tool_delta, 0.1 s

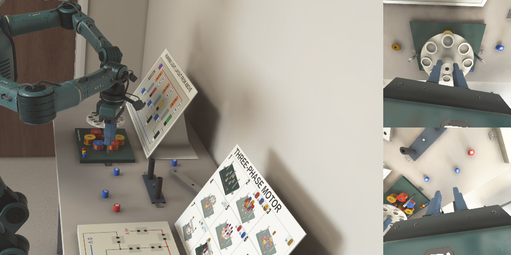R -154 720 1467, 0 100 0, -15 0 -99, 30. L -204 759 1752, 0 100 1, 6 1 -100, 27. Base. Camera 896, 5 41 91, 99 -13 0

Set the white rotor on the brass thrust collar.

R500500500 L500499503500500500473 B500500500
